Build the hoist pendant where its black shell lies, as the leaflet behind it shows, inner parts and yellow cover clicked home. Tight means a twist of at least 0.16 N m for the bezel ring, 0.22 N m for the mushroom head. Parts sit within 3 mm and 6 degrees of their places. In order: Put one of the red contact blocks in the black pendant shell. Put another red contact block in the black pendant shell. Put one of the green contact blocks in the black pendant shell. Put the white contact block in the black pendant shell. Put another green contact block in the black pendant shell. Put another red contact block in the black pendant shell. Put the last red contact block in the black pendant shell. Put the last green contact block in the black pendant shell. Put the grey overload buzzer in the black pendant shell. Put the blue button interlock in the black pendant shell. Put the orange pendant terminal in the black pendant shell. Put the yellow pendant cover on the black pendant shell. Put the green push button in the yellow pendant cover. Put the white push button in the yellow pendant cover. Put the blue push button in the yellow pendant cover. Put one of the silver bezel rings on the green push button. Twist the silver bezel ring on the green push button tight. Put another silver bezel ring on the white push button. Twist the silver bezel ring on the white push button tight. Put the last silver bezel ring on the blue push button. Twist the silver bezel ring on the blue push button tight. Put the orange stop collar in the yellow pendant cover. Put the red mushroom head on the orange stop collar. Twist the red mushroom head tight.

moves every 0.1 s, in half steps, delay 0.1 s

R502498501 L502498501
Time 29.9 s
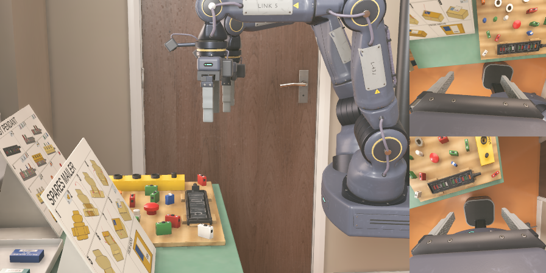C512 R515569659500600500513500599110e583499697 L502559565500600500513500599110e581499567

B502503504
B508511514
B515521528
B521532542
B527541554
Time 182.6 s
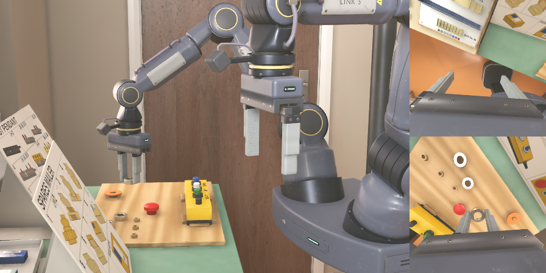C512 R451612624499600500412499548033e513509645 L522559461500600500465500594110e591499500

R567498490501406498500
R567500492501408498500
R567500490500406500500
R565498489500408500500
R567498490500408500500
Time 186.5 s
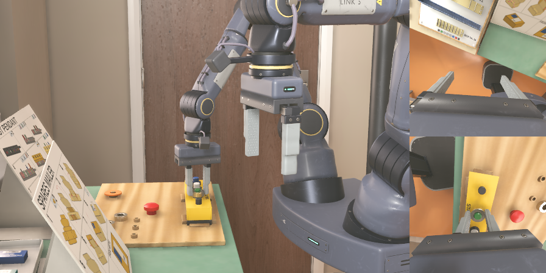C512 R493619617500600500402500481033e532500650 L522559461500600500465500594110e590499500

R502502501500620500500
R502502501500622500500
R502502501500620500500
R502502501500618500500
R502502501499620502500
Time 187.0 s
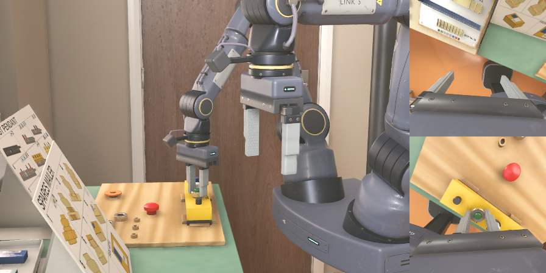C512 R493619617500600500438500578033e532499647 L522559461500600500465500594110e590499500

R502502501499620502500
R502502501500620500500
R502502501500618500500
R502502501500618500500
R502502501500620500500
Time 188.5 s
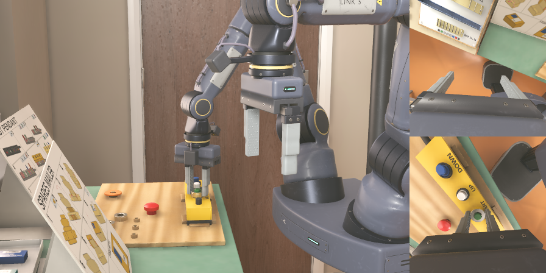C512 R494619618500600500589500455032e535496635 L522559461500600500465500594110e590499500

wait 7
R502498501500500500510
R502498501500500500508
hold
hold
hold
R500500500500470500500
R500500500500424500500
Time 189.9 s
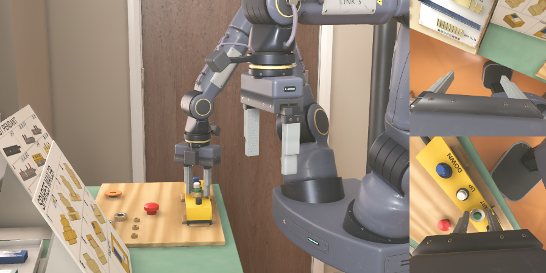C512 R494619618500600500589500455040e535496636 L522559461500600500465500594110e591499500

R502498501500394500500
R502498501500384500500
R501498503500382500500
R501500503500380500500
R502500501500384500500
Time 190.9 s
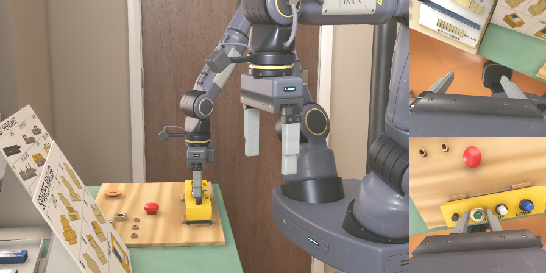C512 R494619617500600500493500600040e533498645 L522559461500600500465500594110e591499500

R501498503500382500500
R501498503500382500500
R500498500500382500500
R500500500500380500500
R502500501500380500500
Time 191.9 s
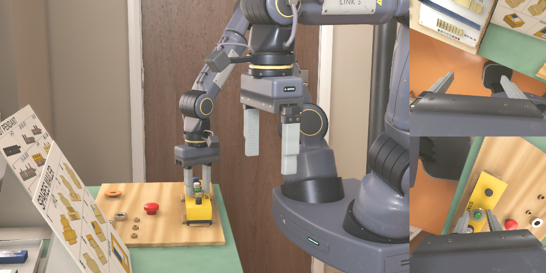C512 R493619617500600500423500437040e532501651 L522559461500600500465500594110e591499500

R502498501500382500500
R501498503500380500460
R501500503500410500500
R502500501500458500500
hold
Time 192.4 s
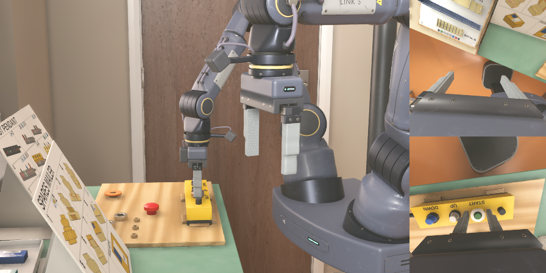C512 R493619618500600500502500400040e531502654 L522559461500600500465500594110e591499500

hold
hold
hold
hold
hold
R502500501500530500500
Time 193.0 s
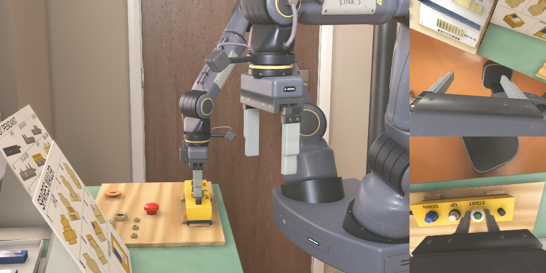C512 R494619617500600500506500400033e531502654 L522559461500600500465500594110e591499500

R502500501500576500500
R502500501500606500500
R502500501500614500500
R502500501500616500500
R502500501500618500500
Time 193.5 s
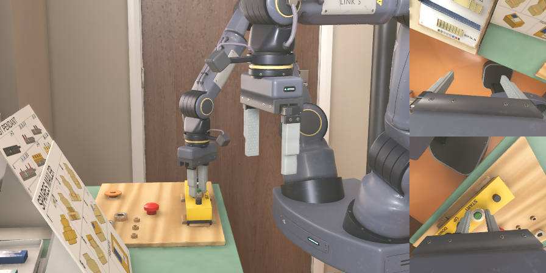C512 R493619617500600500443500418033e531501652 L522559461500600500465500594110e591499500

R502500501500618500500
R502500501500616500500
R502500501500616500500
R502500501500616500500
R502500501500618500500
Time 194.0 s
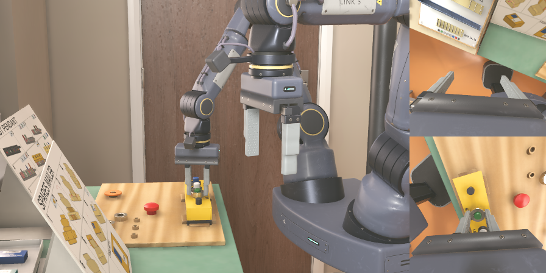C512 R493619617500600500403500523033e532500649 L522559461500600500465500594110e591499500

R502500501500618500500
R502500501500618500500
R502500501500616500500
R502500501500616500500
R502500501500616500500
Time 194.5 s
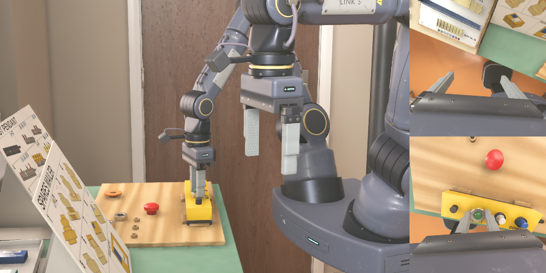C512 R493619617500600500474500597033e533499646 L522559461500600500465500594110e591499500

R502500501500618500500
R502500501500616500500
R502500501500618500500
R502500501500616500500
R502500501500618500500
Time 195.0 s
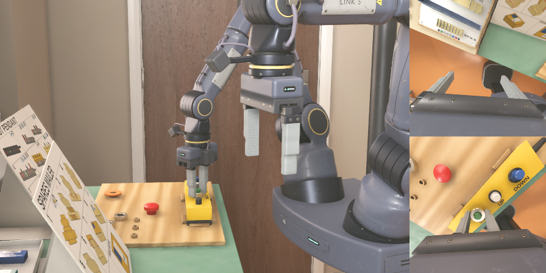C512 R493619617500600500572500569033e534498642 L522559461500600500465500594110e591499500

R502500501500618500500
R502500501500616500500
R502500501500618500500
R502500501499616502500
R502500501499616502500
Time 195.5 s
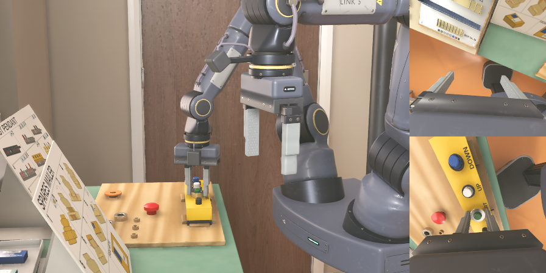C512 R493619617500600500598500478033e535496636 L522559461500600500465500594110e591499500

R500500500500586500500
R500500500500542500500
hold
hold
R502498501500500500510
R502498501500500500508
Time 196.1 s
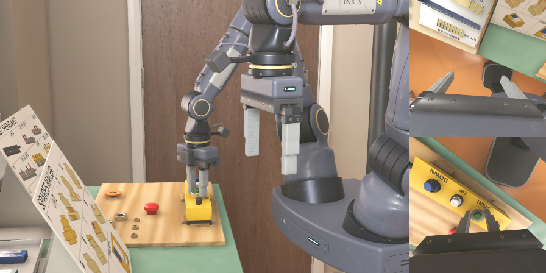C512 R493619617500600500568500426033e535496632 L522559461500600500465500594110e591499500

hold
hold
R501500503499488502500
R501500503499448502500
R502500501500408500500
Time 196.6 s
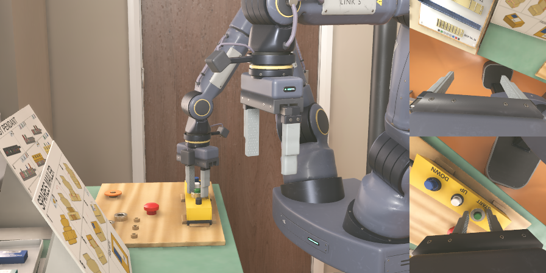C512 R493619617499600500573500432041e536496632 L522559461500600500465500594110e591499500

R502498501500388500500
R500498500500384500500
R502500501500386500500
R502500501500384500500
R501500503500386500500
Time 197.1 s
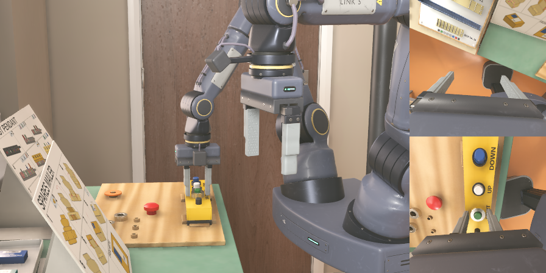C512 R493619617500600500596500527041e534497639 L522559461500600500465500594110e591499500

R501498503500384500500
R502498501500384500500
R502498501500386500500
R502500501500386500500
R502500501500386500500
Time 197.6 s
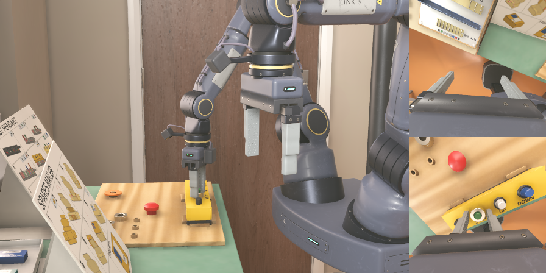C512 R493619617500600500523500597041e533498644 L522559461500600500465500594110e591499500

R502500501500384500500
R502498501500384500500
R501498503500384500500
R501500503500384500500
R500500500500384500500
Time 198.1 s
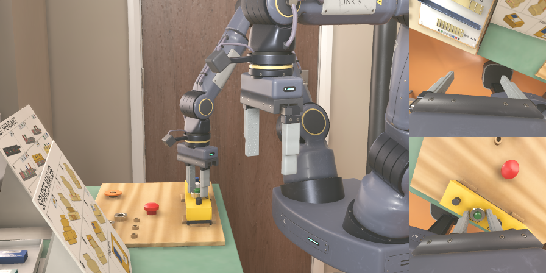C512 R494619617500600500426500568041e532499647 L522559461500600500465500594110e591499500

R500498500499386502500
R502498501499386502500
R504500501502386501500
R502500501502384501500
R502500501500386500500
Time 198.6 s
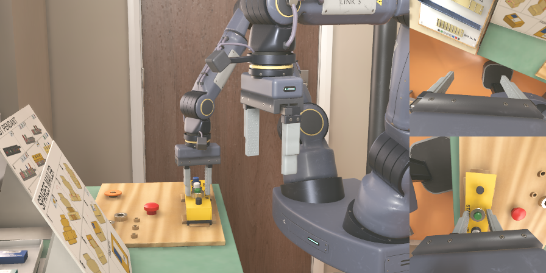C512 R494619617500600500405500469041e532500650 L522559461500600500465500594110e591499500

R502498501500384500500
R502498501500382500500
R502498501500384500500
R501500503500396500460
R501500503500438500500
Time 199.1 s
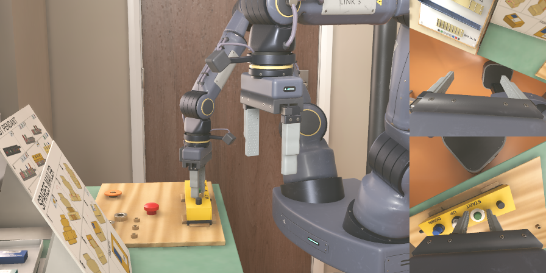C512 R494619617500600500482500402041e531501653 L522559461500600500465500594110e591499500

hold
hold
R502498501500500500500
hold
R502500501500512500500
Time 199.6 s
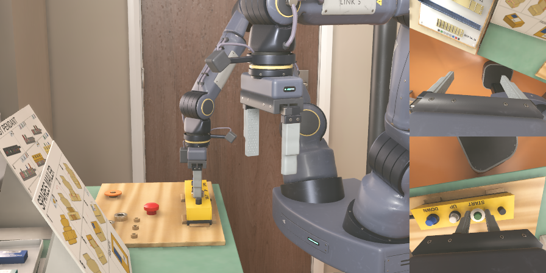C512 R493619617500600500499500400033e531502654 L522559461500600500465500594110e591499500

R502500501500552500500
R502500501500594500500
R502500501500614500500
R502500501500618500500
R502500501500618500500
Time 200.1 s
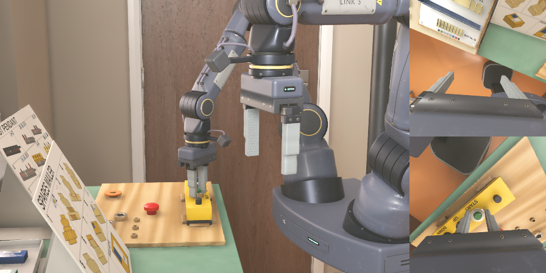C512 R493619617500600500436500423033e531501652 L522559461500600500465500594110e591499500

R502500501500616500500
R502500501500614500500
R502500501500618500500
R502500501500616500500
R502500501500618500500
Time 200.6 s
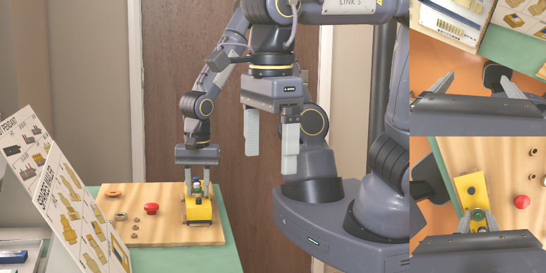C512 R493619617500600500402500519033e532500649 L522559461500600500465500594110e591499500

R502500501500618500500
R502500501500618500500
R502500501500616500500
R502500501500618500500
R502500501500618500500
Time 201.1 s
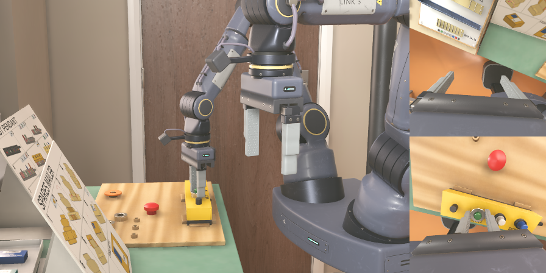C512 R493619617500600500470500595033e532499646 L522559461500600500465500594110e591499500

R502500501500618500500
R502500501500616500500
R502500501500616500500
R502500501500616500500
R502500501500618500500
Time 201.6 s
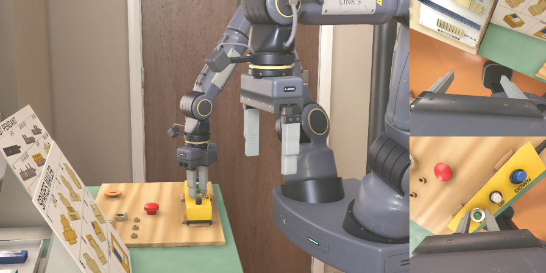C512 R493619617500600500571500571033e533498642 L522559461500600500465500594110e591499500

R502500501500616500500
R502500501500618500500
R502500501500618500500
R502500501500616500500e503498480
R502500501500614500500
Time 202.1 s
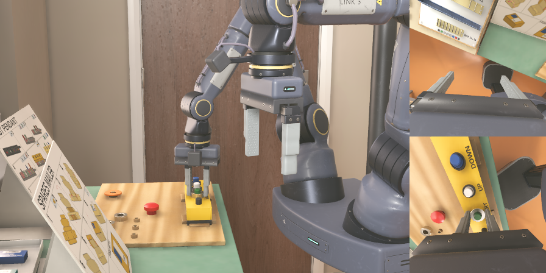C512 R493619617500600500596500472033e535496636 L522559461500600500465500594110e591499500

R502500501500606500500
R502500501500566500500
hold
hold
R502498501500500500510
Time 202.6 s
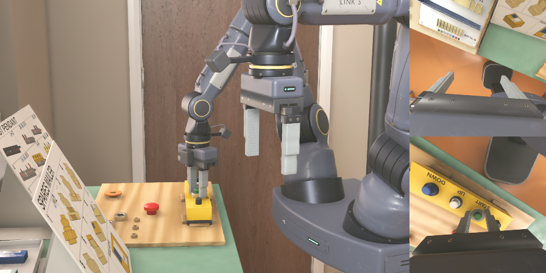C512 R493619617500600500562500422033e536496632 L522559461500600500465500594110e591500500

R502498501500500500508
hold
hold
hold
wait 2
R500500500500472500500
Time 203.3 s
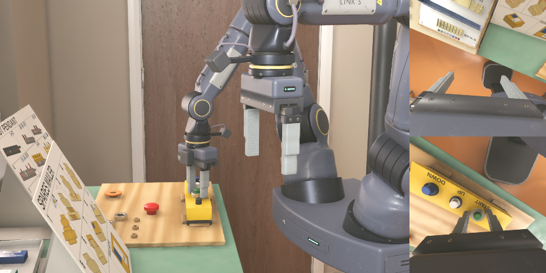C512 R494619617500600500562500422041e536496632 L522559461500600500465500594110e591500500

R502500501500428500500
R501500503500398500500
R501498503500390500500
R502498501500390500500
R502500501500388500500
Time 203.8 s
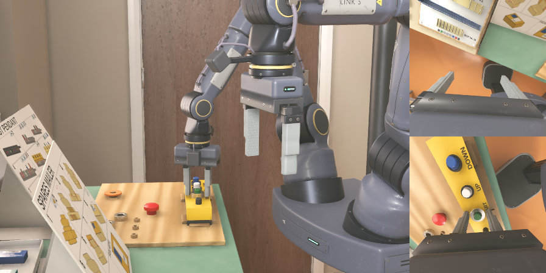C512 R493619617500600500599500485041e535497636 L522559461500600500465500594110e591500500

R502500501500390500500
R502500501500388500500
R502498501500388500500
R501498503500390500500
R499498502500392500500
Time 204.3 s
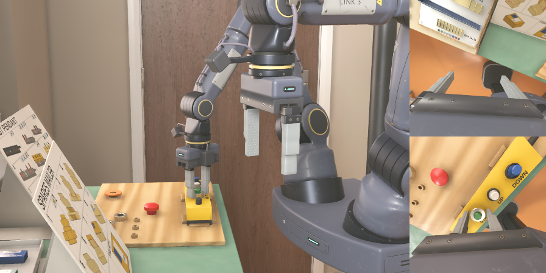C512 R494619617500600500564500577041e534498642 L522559461500600500465500594110e591500500

R500500500500390500500
R502500501500392500500
R502500501500390500460
R502498501500418500500
R502498501500460500500
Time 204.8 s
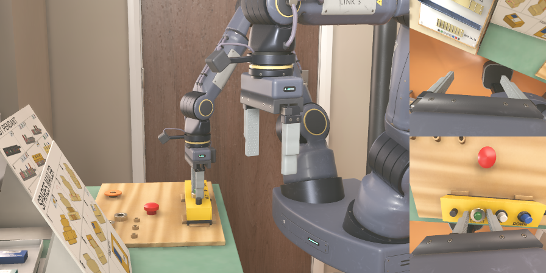C512 R493619617500600500471500596040e533499646 L522559461500600500465500594110e591500500

hold
hold
R502500501500530500500
R502500501500572500500
R502500501500600500500
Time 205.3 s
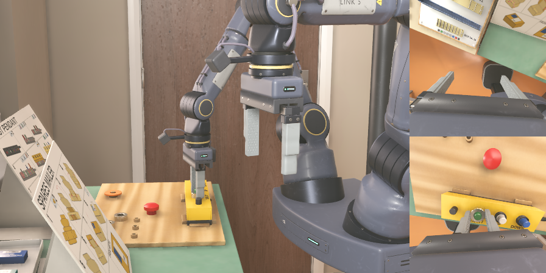C512 R493619617500600500476500597033e533499646 L522559461500600500465500594110e591500500

R502500501500608500500
R502500501500608500500
R502500501500606500500
R502500501500610500500
R502500501500606500500
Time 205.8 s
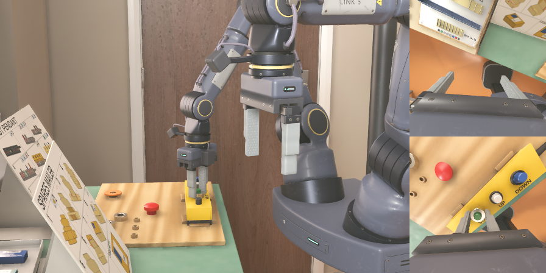C512 R493619617500600500567500574033e533498642 L522559461500600500465500594110e591500500

R502500501500610500500
R502500501498608499500
R502500501500598500500
R502500501500580500500
R502500501500562500500
